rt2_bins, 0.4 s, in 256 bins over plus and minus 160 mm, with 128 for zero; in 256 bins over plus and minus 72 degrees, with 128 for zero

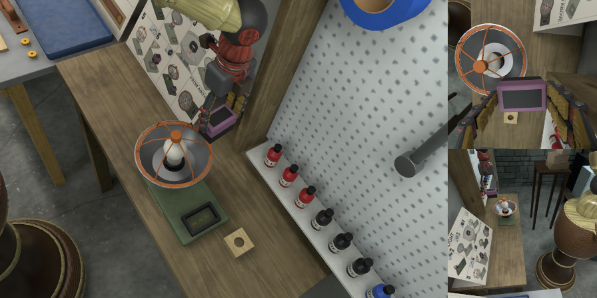R 727 -13 1194, 0 0 -100, 89 46 0, 77. Base. Camera 514 -492 1896, 25 47 -85, 96 -22 15

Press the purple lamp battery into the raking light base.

0 148 65 78 128 128 121 128 128 128 128
